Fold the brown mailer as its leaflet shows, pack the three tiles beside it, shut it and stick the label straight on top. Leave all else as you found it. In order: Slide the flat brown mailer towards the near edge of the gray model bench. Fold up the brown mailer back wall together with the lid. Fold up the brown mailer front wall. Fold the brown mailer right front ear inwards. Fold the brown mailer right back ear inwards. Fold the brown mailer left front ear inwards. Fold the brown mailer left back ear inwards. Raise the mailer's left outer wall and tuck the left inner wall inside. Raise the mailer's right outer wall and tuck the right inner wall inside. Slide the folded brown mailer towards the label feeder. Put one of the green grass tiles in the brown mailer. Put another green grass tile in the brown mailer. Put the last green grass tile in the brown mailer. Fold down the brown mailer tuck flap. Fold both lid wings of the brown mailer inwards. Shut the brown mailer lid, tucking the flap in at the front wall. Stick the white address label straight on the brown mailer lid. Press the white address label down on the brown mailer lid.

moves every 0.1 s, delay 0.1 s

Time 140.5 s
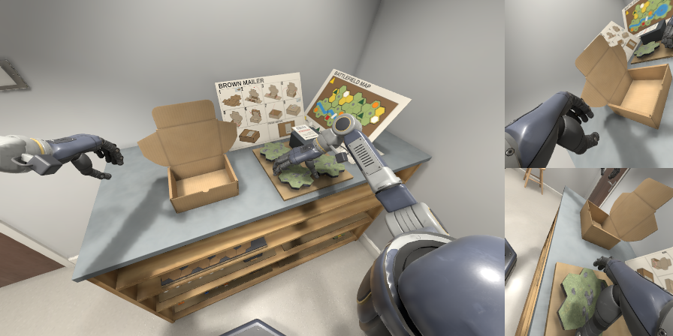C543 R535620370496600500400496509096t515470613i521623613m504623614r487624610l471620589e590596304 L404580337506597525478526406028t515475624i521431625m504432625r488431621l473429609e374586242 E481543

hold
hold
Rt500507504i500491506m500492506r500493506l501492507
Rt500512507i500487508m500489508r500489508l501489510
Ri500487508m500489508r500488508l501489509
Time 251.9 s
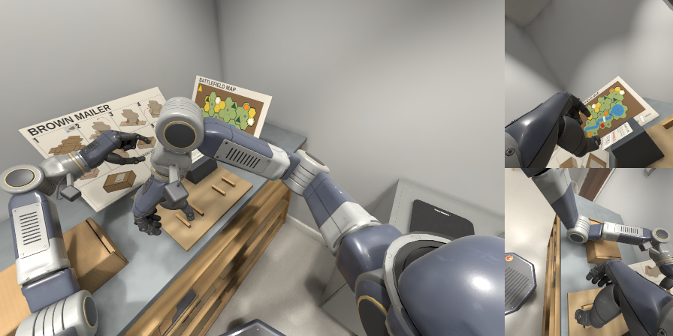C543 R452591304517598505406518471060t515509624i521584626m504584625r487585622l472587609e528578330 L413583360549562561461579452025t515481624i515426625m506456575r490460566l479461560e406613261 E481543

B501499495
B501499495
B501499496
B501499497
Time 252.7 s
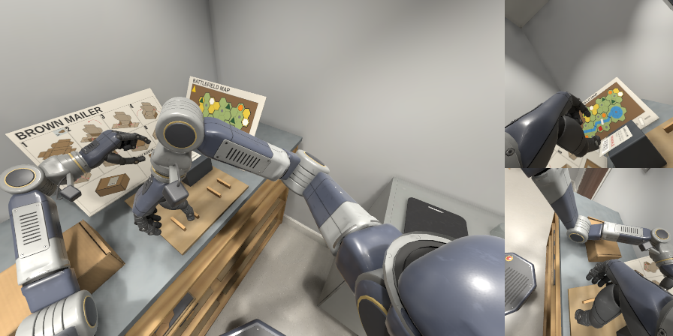C543 R452591304517598505406517471060t515509624i521584626m504584625r487585622l472587609e528578330 L413583360549562561461579452025t515481624i515426625m506456575r490460566l479461560e406613261 E481543

hold
B500499499
B500499498
hold
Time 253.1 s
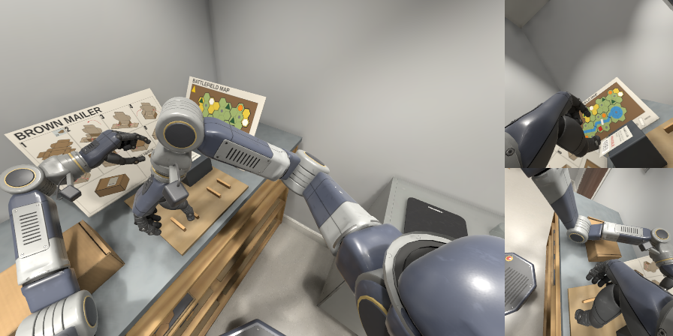C543 R452591304517598505406518471060t515509624i521584626m504584625r487585622l472587609e528578330 L413583360549561562461579452025t515481624i515426625m506456575r490460566l479461560e406613261 E481543

hold
hold
hold
E507500
E530500
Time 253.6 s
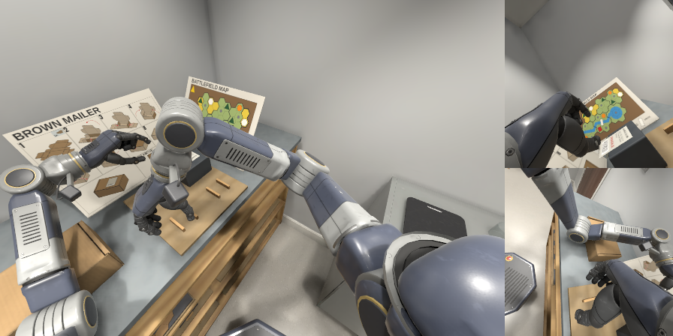C543 R452591304517598505406518471060t515509624i521584626m504584625r487585622l472587609e528578330 L413583360549562561461579452025t515481624i515426625m506456575r490460566l479461560e406613261 E481543

E562500
E593500
E609501
E606501
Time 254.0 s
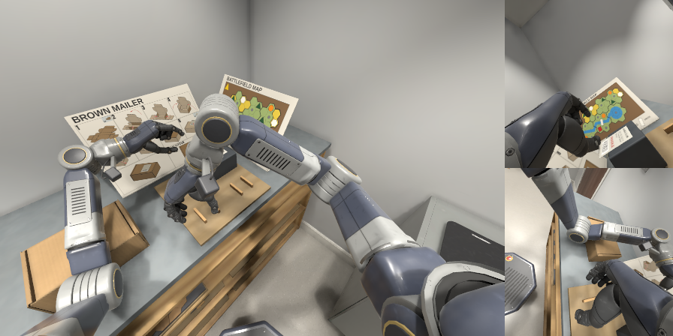C543 R469591312517598501402518492060t515509624i521584626m504584625r487585622l472587609e549578321 L443583375561562549452579462025t515481624i515426625m506456575r490460566l479461560e415613280 E493543

E583501
E550500
hold
hold
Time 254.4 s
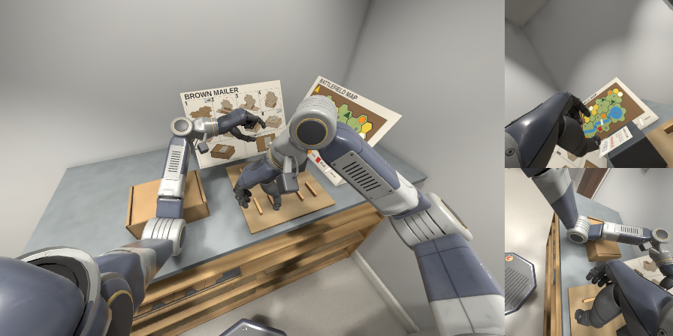C543 R502590316517598495406518530060t515509624i521584626m504584625r487585622l472587609e580578294 L503583384576561522441579483025t515481624i515426625m506456575r490460566l479461560e440613307 E515543

hold
hold
hold
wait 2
Le486496501
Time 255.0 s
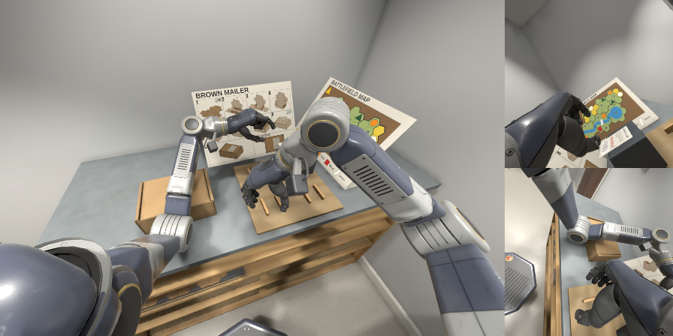C543 R505590316517598494407518532060t515509624i521584626m504584625r487585622l472587609e581578291 L507583384576561520440579485025t515481624i515426625m506456575r490460566l479461560e443613309 E517543

Le474493502
Le472491502
Le473489502
Le474487503
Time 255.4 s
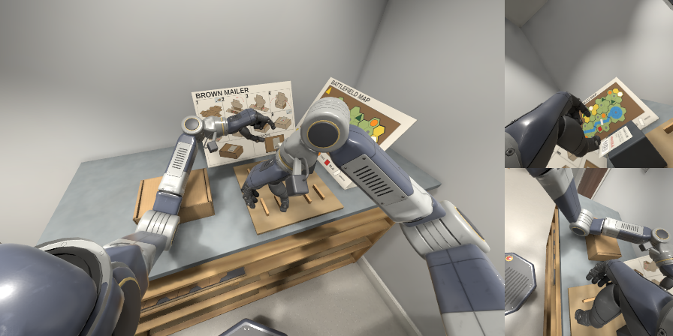C543 R505591316517598494407518532060t515509624i521584626m504584625r487585622l472587609e582578291 L507583384576562520440579485025t515481624i515426625m506456575r490460566l479461560e434611309 E517543

L501499498e475486503
Le476484503
Le477482503
Le478480504
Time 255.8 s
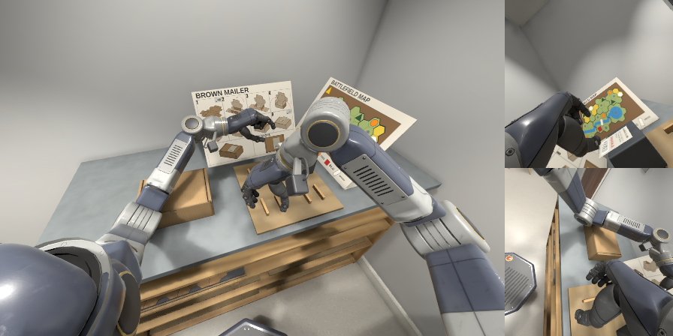C543 R505590316517598494407518532060t515509624i521584626m504584625r487585622l472587609e582578291 L507583384576562520440579485025t515481624i515426625m506456575r490460566l479461560e422605310 E517543

Le480478504
Le482477504
Le484477504
Le486476504
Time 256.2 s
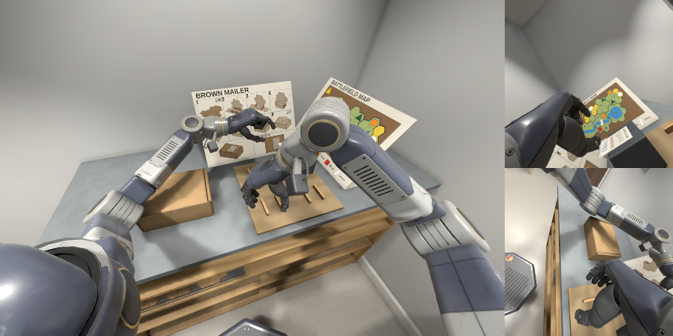C543 R505590316517598494407518532060t515509624i521584626m504584625r487585622l472587609e582578291 L507583384576562520440579485025t515481624i515426625m506456575r490460566l479461560e412595311 E517543

Le488475504
Le490475504
Le494482503
hold
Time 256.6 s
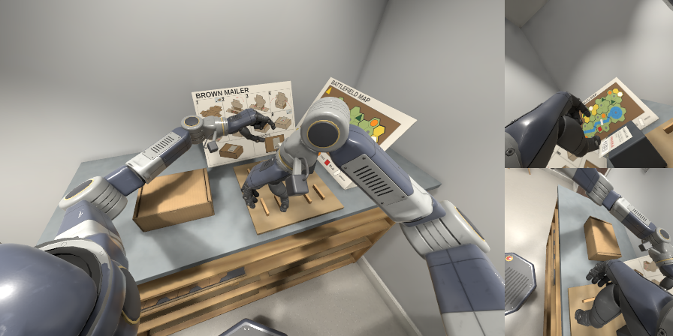C543 R505591316517598494407518532060t515509624i521584626m504584625r487585622l472587609e582578291 L507583384576562520440579485025t515481624i515426625m506456575r490460566l479461560e406585312 E517543

hold
hold
L503510510e514511506
L505521523500501500500e528520511
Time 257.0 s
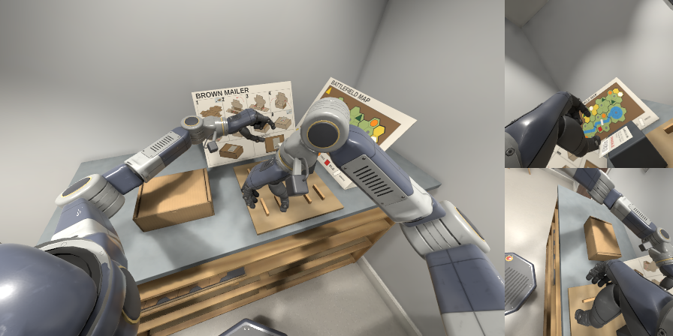C543 R505591316517598494407518532060t515509624i521584626m504584625r487585622l472587609e582578291 L507583384576562520440579485025t515481624i515426625m506456575r490460566l479461560e405583312 E517543

L507527527e534522512
L508527524e535520510
L511527519e536518508
L513526514
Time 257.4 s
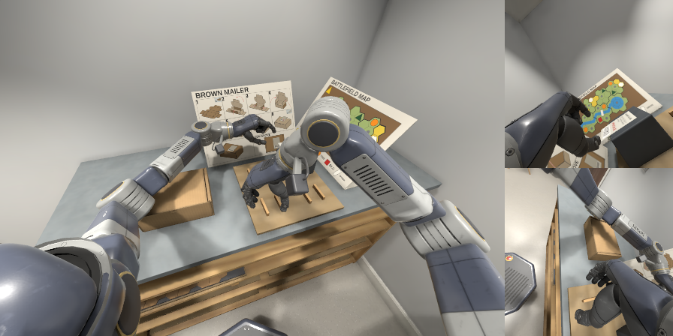C543 R505590316517598494407518532060t515509624i521584626m504584625r487585622l472587609e581578291 L510595396577561519440579485025t515481624i515426625m506456575r490460566l479461560e419591317 E517543

L509517507
L503505502
hold
hold
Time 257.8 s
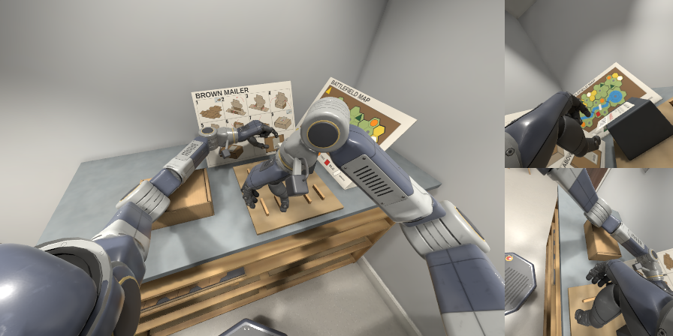C543 R505591315517598494407518532060t515509624i521584626m504584625r487585622l472587609e581578291 L513602399577561519440579485025t515481624i515426625m506456575r490460566l479461560e427595319 E517543

hold
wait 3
L501498499
hold
hold
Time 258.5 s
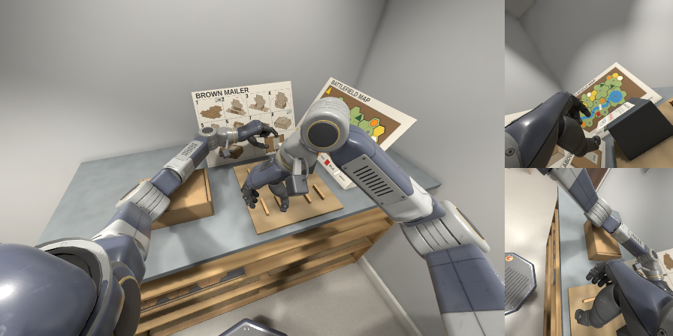C543 R505591316517598494407518532060t515509624i521584626m504584625r487585622l472587609e582578291 L513601399576561519440579485025t515481624i515426625m506456575r490460566l479461560e427595319 E517543

L501499498
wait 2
R501497499 L500500499
R501492499e500493500 Le505496500
R500487498e500488500 Le506491499
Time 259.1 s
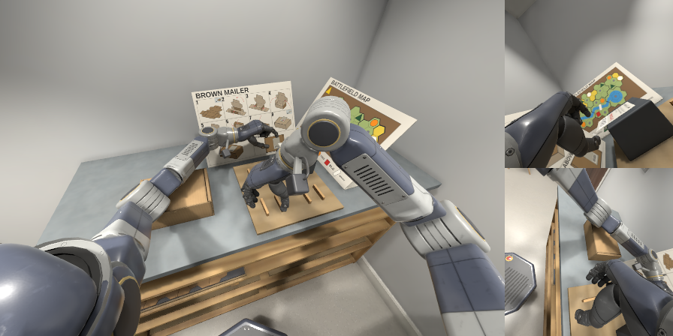C543 R505590316517598494407518532060t515509624i521584626m504584625r487585622l472587609e582578291 L513602400576561519440579485025t515481624i515426625m506456575r490460566l479461560e427595319 E517543

R500485498e500485499 Le506489499
R500485498e500485500 Le506489499
R501485499e500486500 Le506489500
R501488499e500489500 L501499498e506491500
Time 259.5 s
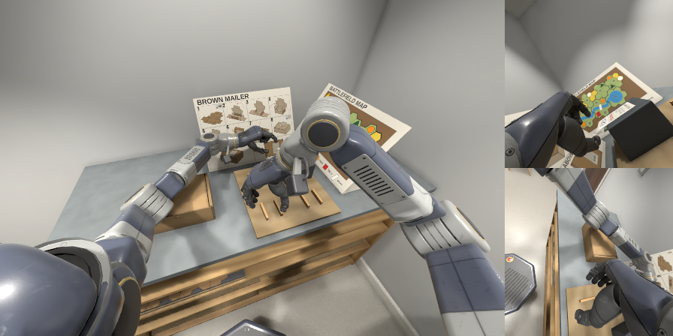C543 R505590315517598494407518532060t515509624i521584626m504584625r487585622l472587609e581578291 L513608400577561519441579485025t515481624i515426625m506456575r490460566l479461560e429598318 E517543

R501493499e500493500 Le505494500
hold
hold
hold
hold
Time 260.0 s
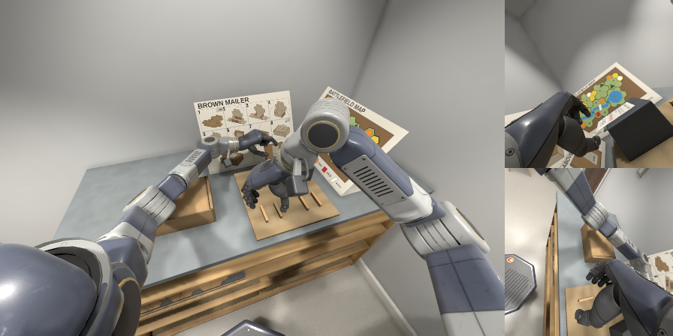C543 R505591315517598494407518532060t515509624i521584626m504584625r487585622l472587609e582578291 L513611399577561519440579485025t515481624i515426625m506456575r490460566l479461560e430598318 E517543

L507504502
L514509505e523501506
L516510504
L514508503
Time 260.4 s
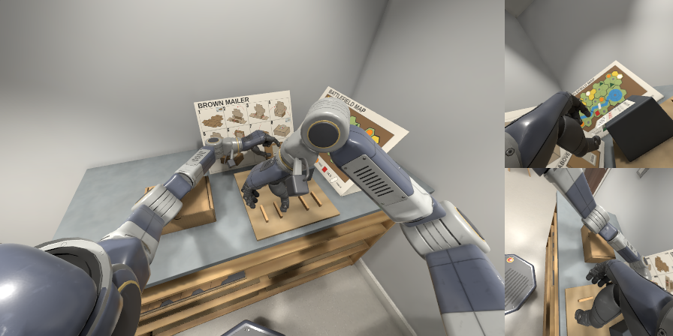C543 R505591316517598494407518532060t515509624i521584626m504584625r487585622l472587609e582578291 L517614401577561519441579485025t515481624i515426625m506456575r490460566l479461560e434598319 E517543

L512504502
L510503500
L509503500
L509503500
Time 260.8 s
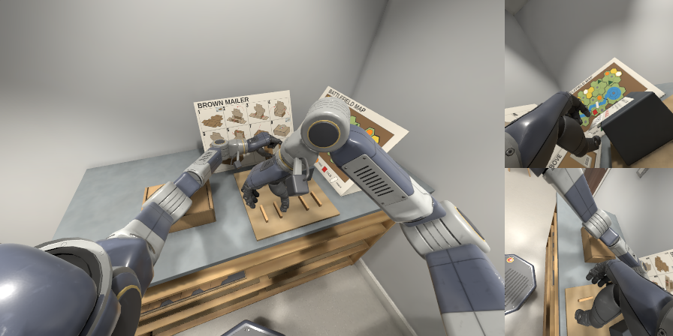C543 R505590315517598494407518532060t515509624i521584626m504584625r487585622l472587609e582578291 L522617403577561519440579485025t515481624i515426625m506456575r490460566l479461560e441598320 E517543

L506502499
L502500498
hold
hold
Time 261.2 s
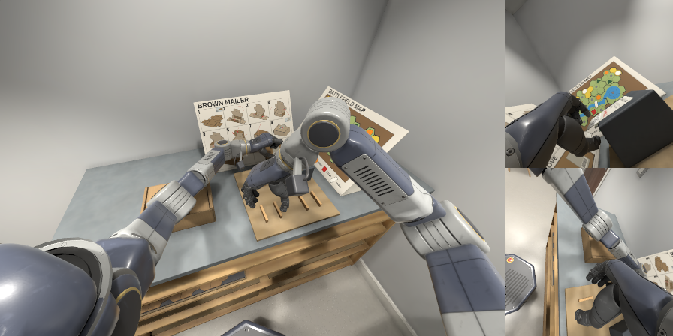C543 R505590315517598494407518532060t515509624i521584626m504584625r487585622l472587609e581578291 L524618403577561519441579485025t515481624i515426625m506456575r490460566l479461560e443597321 E517543

hold
hold
Lt500495500i500504500
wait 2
Lt500496500i500503500
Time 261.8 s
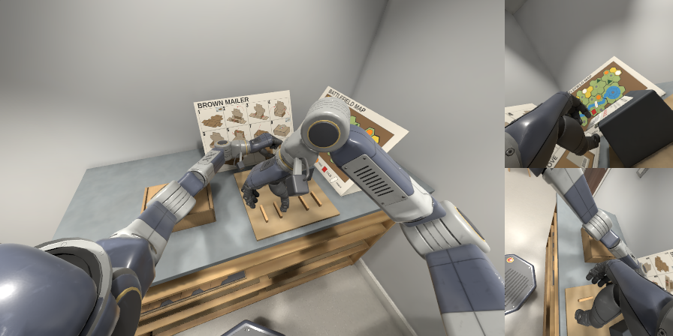C543 R505590315517598494407518532060t515509624i521584626m504584625r487585622l472587609e581578291 L524618403577561519440579485019t515477624i515429625m506456575r490460566l479461560e443597321 E517543

Lt500497500i500503500
Lt500497500i500503500
Lt500496500i500503500
Li500503500
Lt500496500i500503500
Lt500496500i500504500
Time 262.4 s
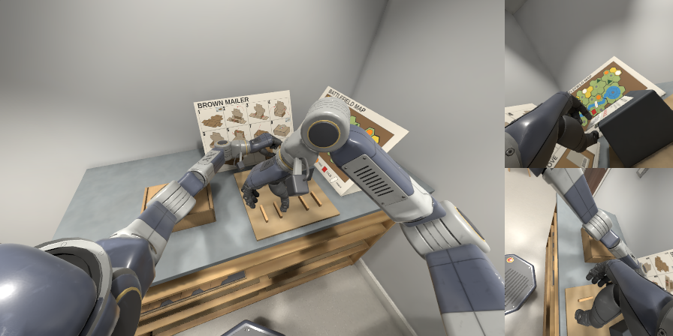C543 R505590315517598494407518532060t515509624i521584626m504584625r487585622l472587609e581578291 L524618403577561519440579485011t515471624i516433625m506456575r490460566l479461560e443597321 E517543

hold
Lt500497500i500504500
Lt500496500i500504500
Li500504500
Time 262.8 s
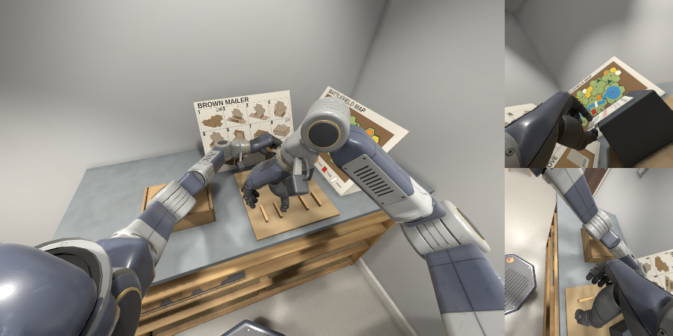C543 R505590315517598494407518532060t515509624i521584626m504584625r487585622l472587609e581578291 L524618403577561519440579485005t516467624i516437625m506456575r490460566l479461560e443597321 E517543

Lt499496500i500504500
Lt499496500i500504500
Lt499496500i500504500
Lt500496500i500504500
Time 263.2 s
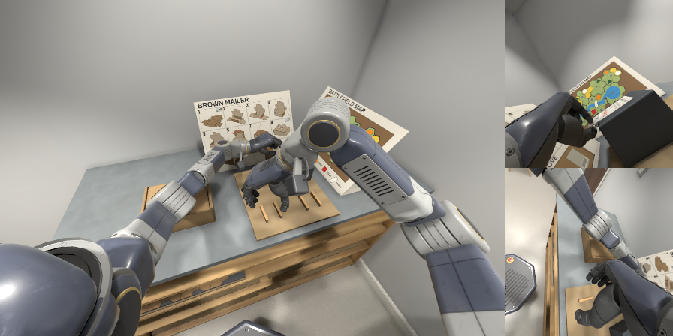C543 R505590315517598494407518532060t515509624i521584626m504584625r487585622l472587609e581578291 L524618403577561519440579485000t515463624i516442625m506456575r490460566l479461560e443597321 E517543

Lt500496500i500504500
Lt500496500i500499500
Lt501494497i501507497m500500499r500500499l500500499
Lt502487495i503515494m500500497r500500497l500500498
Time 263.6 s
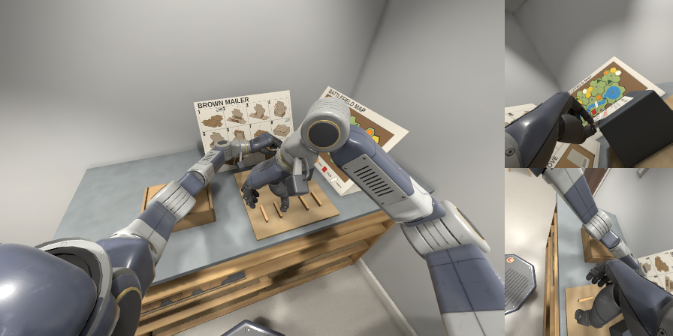C543 R505590315517598494407518532060t515509624i521584626m504584625r487585622l472587609e582578291 L524617403577561519441579485000t515459625i516443626m506456575r490460566l479461560e443597321 E517543

Lt502482491i504522490l501500497
Lt502484493i504521491m500500497r500500497
Li503520491m500500497r500500497l501499497
Lm500500497r500500497
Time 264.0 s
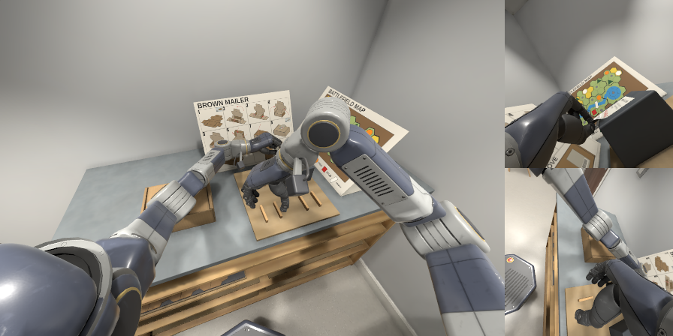C543 R505590315517598494407517532060t515509624i521584626m504584625r487585622l472587609e581578291 L524617403577561520441579485000t515456623i516445625m506456571r490460563l479461557e443597321 E517543

Lm500500497r500500497l500500498
Lm500500497r500500497l500500498
Lm500500497l500500498
Lm500500497r500499497l500499498
